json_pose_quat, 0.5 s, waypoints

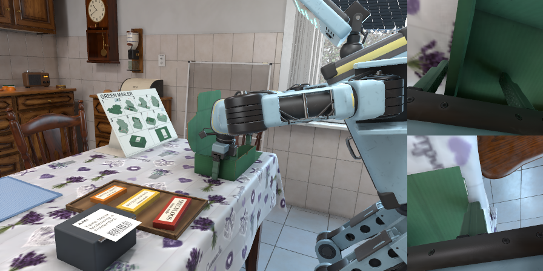R 502 -257 14, 1 0 -100, -4 -100 0, 0. L 512 123 14, 10 -3 -99, -6 -100 3, 90. Base. Camera 201 1069 394, 37 -90 -24, -92 -38 3
{"right": {"position": [0.502, -0.257, 0.014], "rotation": [0.001, -1.000, 0.022, -0.003], "gripper": 0.000}, "left": {"position": [0.512, 0.123, 0.014], "rotation": [0.015, 0.998, -0.027, 0.049], "gripper": 0.090}, "base": [0.000, 0.000, 0.000]}

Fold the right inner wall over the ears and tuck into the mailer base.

{"right": {"position": [0.502, -0.266, 0.020], "rotation": [-0.001, -1.000, 0.024, -0.001]}, "left": {"position": [0.512, 0.127, 0.008], "rotation": [0.006, 0.998, -0.026, 0.050]}}
